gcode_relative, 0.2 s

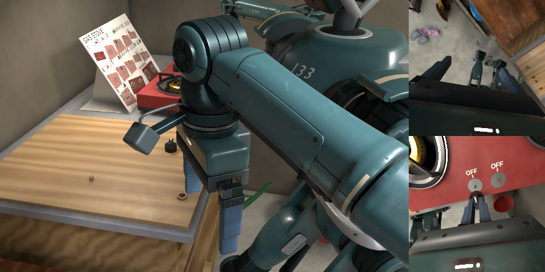R 80 -712 144, 0 0 -100, -42 -91 0, 11. L 315 272 269, 0 0 -100, 22 -98 0, 110. Base. Camera 378 643 586, -13 -87 -48, -99 15 0

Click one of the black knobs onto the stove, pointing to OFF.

T1 G91 G1 X-1.1 Y-1.0 Z-2.0 A0.0 B0.0 C0.0 S0.0
